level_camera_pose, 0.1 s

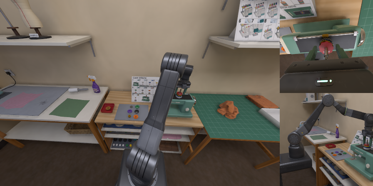R 364 524 671, 0 100 0, 100 0 -6, 63. Base. Camera 776, 0 62 79, 100 0 0
R591631418500600500600500494063 B500500500

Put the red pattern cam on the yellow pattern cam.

R591631418500600500600500494065
